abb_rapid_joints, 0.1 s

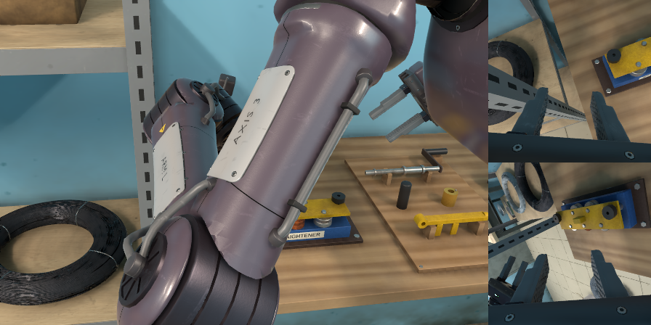R joints 55 51 -77 101 -42 11 -32, 467 -37 235, 7 76 -64, -27 -60 -75, 46. L joints -39 33 20 130 -38 -41 -152, 403 314 210, 64 -5 -77, -40 -87 -28, 46. Torso joints 915. Base. Camera -343 429 656, 84 -21 -50, -22 -98 3
T_ROB_R: MoveAbsJ [54.9,51.0,-76.7,100.9,-42.1,10.8,-31.8], vmax, fine, tool0;
T_ROB_R: g_MoveTo 45.8;
T_ROB_L: MoveAbsJ [-39.3,32.7,19.7,129.8,-38.2,-41.5,-151.8], vmax, fine, tool0;
T_ROB_L: g_MoveTo 45.9;
Set_torso [915.1];
Set_base [0.0,0.0,0.0];

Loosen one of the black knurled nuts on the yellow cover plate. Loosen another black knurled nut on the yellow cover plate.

T_ROB_R: MoveAbsJ [55.8,46.9,-74.2,102.3,-49.4,0.6,-5.6], vmax, fine, tool0;
T_ROB_L: MoveAbsJ [-24.8,42.0,11.8,129.2,-56.2,-49.8,-145.7], vmax, fine, tool0;
Set_torso [914.0];
